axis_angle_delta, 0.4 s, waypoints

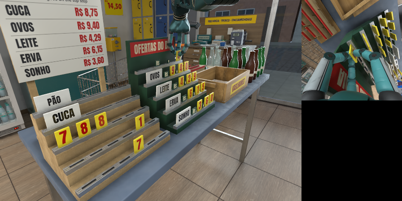R 569 -377 235, 7 -2 -100, -44 90 -4, 0, tips 0 -6 148, 11 6 150, -5 3 148. Camera 113 376 354, 60 -71 -38, -77 -63 -3

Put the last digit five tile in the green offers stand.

position: 0.0 0.0 -0.5; gripper: 0.4; thumb: 0.0 -1.1 0.4; index: 0.3 0.2 0.2; middle: -0.9 0.5 0.4
